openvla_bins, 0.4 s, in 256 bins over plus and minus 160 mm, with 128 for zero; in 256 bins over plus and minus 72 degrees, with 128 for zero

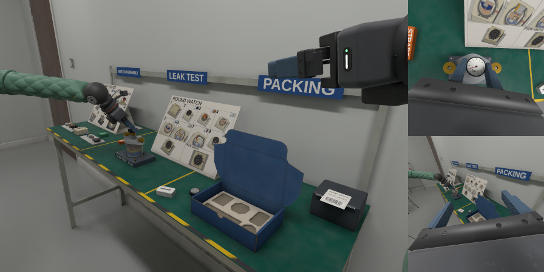R 147 -94 294, -19 -21 96, 97 -20 15, 110. L -316 -33 1027, 50 64 59, 58 26 -77, 41. Base. Camera 438, 1 -95 -31

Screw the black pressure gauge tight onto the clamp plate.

128 128 128 128 128 128 255 129 131 129 128 128 128 129 128 128 128
